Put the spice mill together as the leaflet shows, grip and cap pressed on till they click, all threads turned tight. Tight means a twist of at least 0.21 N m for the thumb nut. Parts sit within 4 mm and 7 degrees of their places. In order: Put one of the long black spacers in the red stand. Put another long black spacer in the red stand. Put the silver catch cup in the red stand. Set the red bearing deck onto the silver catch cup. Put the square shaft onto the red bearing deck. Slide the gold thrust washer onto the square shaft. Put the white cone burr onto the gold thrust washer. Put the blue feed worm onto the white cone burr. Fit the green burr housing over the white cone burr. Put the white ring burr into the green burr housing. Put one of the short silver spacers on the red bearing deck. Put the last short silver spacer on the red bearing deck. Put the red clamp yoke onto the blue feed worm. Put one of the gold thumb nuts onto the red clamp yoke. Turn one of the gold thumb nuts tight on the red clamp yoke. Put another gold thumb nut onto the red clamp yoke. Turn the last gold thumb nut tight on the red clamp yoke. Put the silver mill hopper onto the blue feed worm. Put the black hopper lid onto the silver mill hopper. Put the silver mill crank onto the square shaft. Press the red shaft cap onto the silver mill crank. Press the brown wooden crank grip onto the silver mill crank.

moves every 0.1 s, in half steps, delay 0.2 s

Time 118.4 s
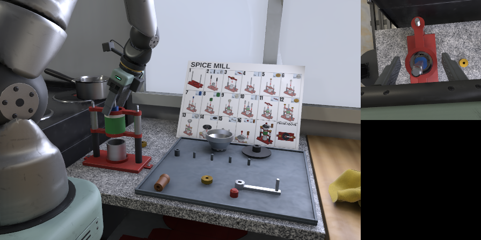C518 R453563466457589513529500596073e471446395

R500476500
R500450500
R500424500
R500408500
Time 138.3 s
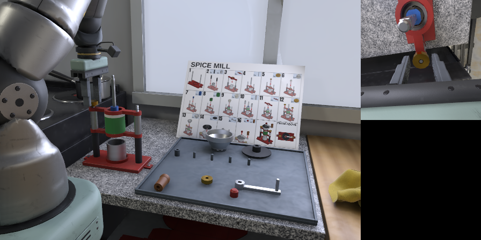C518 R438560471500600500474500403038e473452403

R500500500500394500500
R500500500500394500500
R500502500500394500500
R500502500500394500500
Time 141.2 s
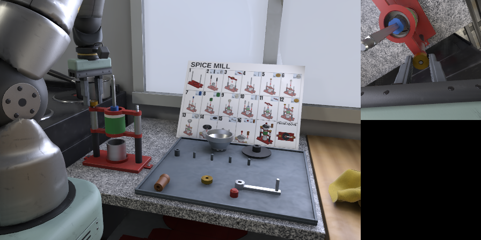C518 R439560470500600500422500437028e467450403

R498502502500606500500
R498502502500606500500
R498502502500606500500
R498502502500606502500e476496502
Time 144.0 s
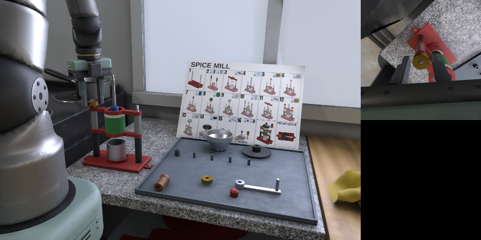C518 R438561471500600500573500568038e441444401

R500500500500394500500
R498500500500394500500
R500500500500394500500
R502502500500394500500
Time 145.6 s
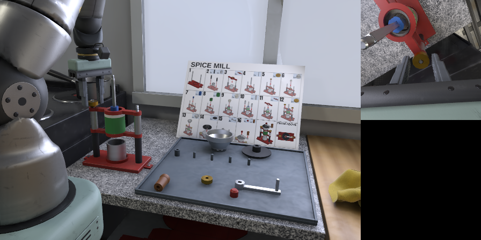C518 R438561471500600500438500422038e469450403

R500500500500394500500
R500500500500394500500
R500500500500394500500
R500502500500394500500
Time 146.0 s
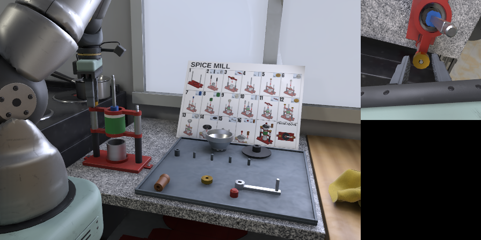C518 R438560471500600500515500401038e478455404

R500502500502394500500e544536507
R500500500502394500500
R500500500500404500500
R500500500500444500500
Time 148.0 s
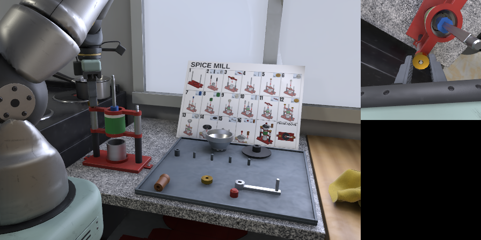C518 R439561471500600500524500403028e482457404

R498502500498606500500e465482497
R498502502500606500500
R498502502500606500500
R498502502500606500500
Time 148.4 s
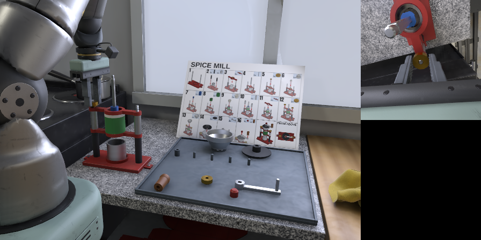C518 R439561470500600500445500416028e472452403

R498502502500606502500
R498502502500606502500
R498502502500606500500e472492500
R498502502500606500500
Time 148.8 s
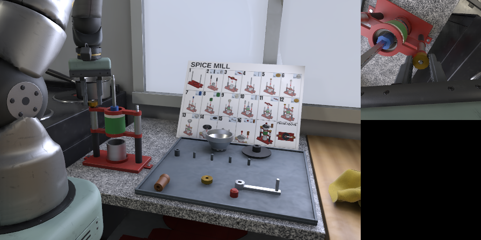C518 R439561470500600500401500484028e463448402

R498502502500606500500
R498502502500606502500
R500502502500606502500
R500502502500606500500
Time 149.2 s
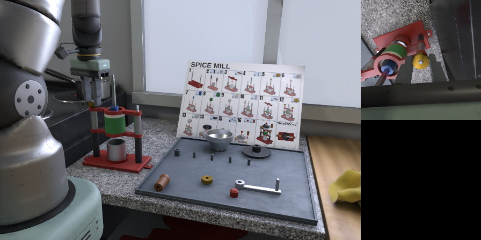C518 R438561470500600500421500561028e456446402

R500502502500608500500
R500502502500608500500e478498501
R500502502500606500500
R500502500500606500500
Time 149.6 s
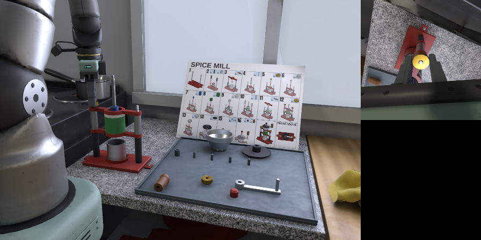C518 R438561471500600500491500600028e449445401

R500502500500606500500
R500504500500606500500
R500504500500606500500
R500502500500596500500
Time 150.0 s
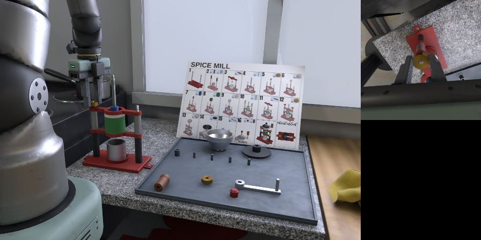C518 R438561471500600500567500574028e443444401

R500502500500556500500
R500502500500518500500
hold
hold
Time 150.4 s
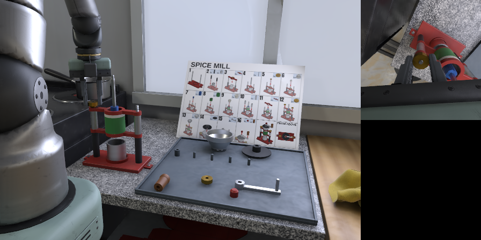C518 R438561471500600500596500527028e438444401

R500502500500500502510
hold
R500502500
hold
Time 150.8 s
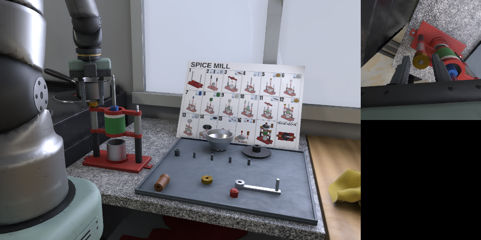C518 R438561471500600500596500527038e438444401

R500500500500488500500
R500500500500450500500
R500500500500412500500e527502502
R500500500500396500500
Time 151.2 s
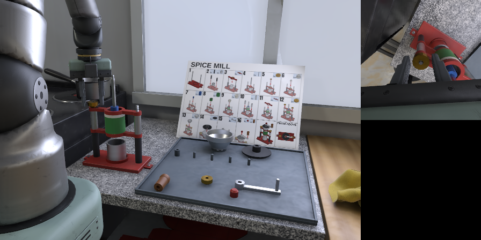C518 R438561471500600500590500543038e440444401

R500500500500394500500
R500500500500394500500
R500500500500394500500
R500500500500394500500e533504501
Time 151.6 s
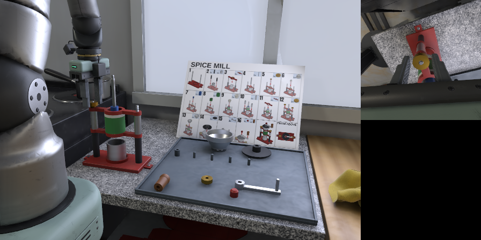C518 R438561471500600500540500592038e444444402

R500500500500394500500
R502500500500394500500
R500500500500394500500
R500500500500392500500
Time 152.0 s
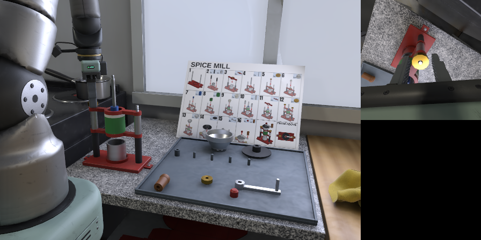C518 R438561471500600500460500592038e451445402

R500500500500394502500
R500500500500394502500e537508502
R500500500502394500500
R500500500502394500500
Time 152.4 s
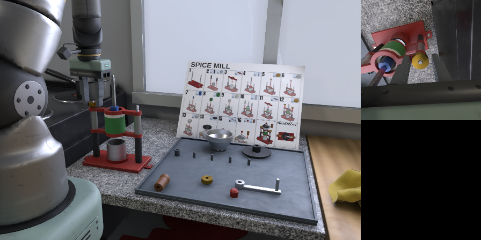C518 R438561471500600500406500533038e457446402

R500500500500394500500e539514504
R500500500500394500500
R500500500500394500500
R500500500500394500500
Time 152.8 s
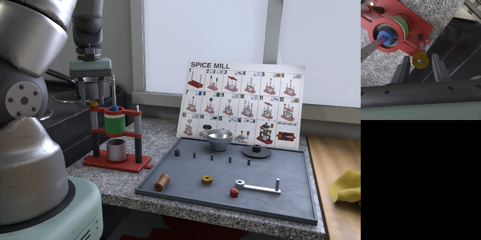C518 R438561471500600500412500453038e465449403

R500500500502394500500e543522503
R500500500502394500500
R500500500500394500500
R500500502500394500500
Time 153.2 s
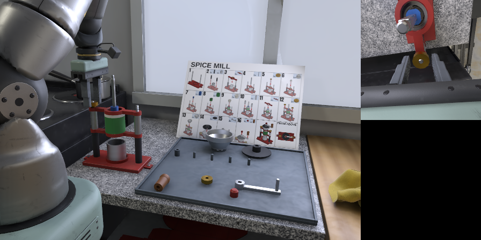C518 R438561471500600500474500403038e474453403

R500500500502394500500
R500500498502394500500e544534507
R500502500500394500500
R502502502500394500500
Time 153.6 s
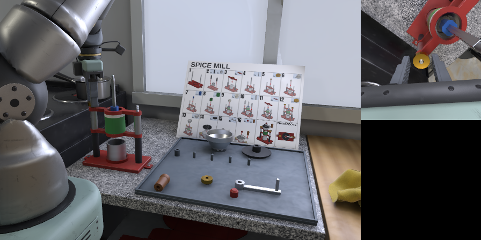C518 R438561471500600500553500415038e483458405

R500500500502404500500
R500500498500444500500
R500500500
R500500500500498500500
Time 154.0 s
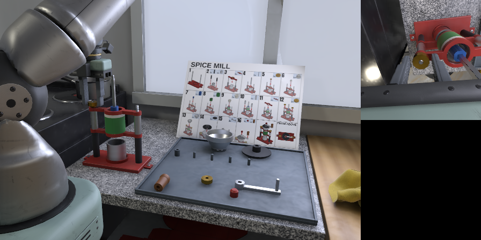C518 R438561471500600500596500473038e491466406

R500500500
R500500500500502500462
hold
R500500500500500500500
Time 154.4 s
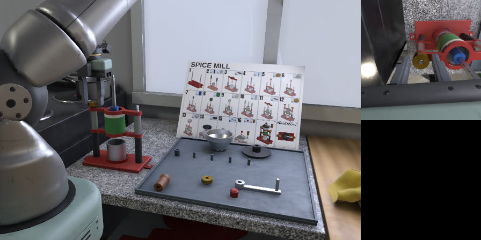C518 R438561471500600500597500476038e492467407

hold
R500500500500510500500
R500500500500550500500e487486496
R498500500500588500500
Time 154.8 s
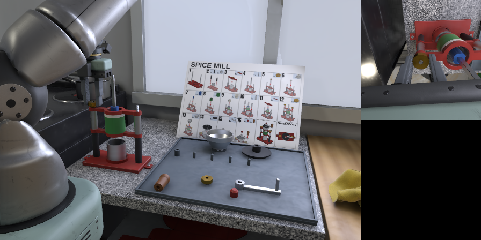C518 R438561471500600500597500475028e492467407

R498500500500604500500
R498500500500606500500
R498500500500606500500e463470494
R498500500498606500500
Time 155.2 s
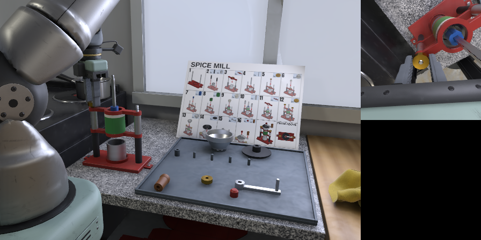C518 R439561471500600500552500415028e484459405

R498502500498606500500
R498502500500606500500
R498502500500606500500
R498502500498606500500
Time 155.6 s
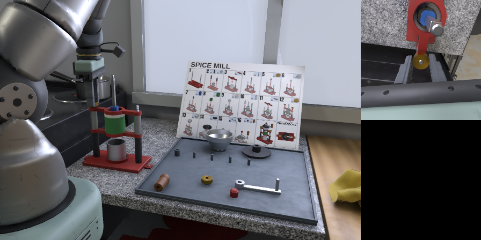C518 R439561471500600500483500401028e477454404

R498502502498608500500e465486499
R498502502500606500500
R498502502500606500500
R498502502500606500500
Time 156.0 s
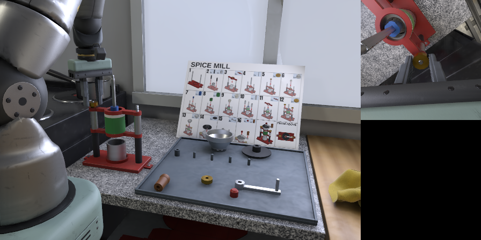C518 R439561470500600500416500446028e468450403

R498502502500606500500
R498502502500606500500
R498502502500608500500e474494500
R498502502500606500500
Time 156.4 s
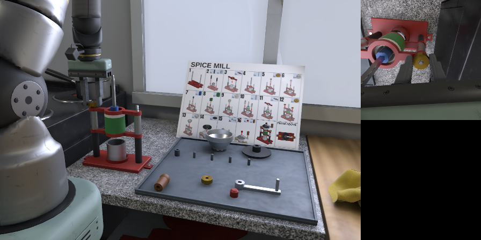C518 R438561470500600500403500524028e459447402

R500502502500606500500
R500502502500606500500
R500502502500606500500
R500502502500606500500
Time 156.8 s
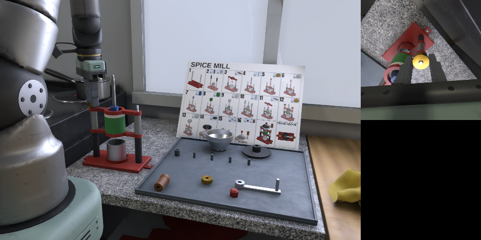C518 R438561470500600500452500588028e453445402

R500502502500606500500
R500502500500608500500e480500501
R500502500500606500500
R500504500500606500500
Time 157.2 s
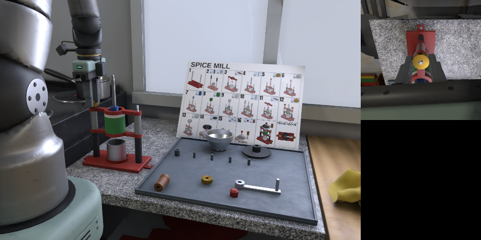C518 R438561471500600500532500595028e446444402

R500504500500606500500
R500502500500596500500
R500502500500556500500
R500502500500518500500
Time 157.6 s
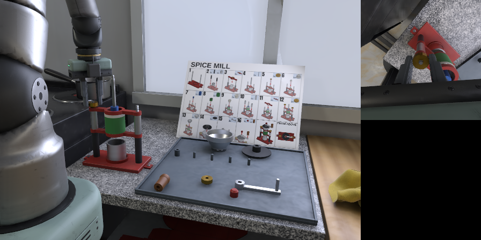C518 R438561471500600500590500543028e441444401

hold
hold
R500502500500500500510
hold
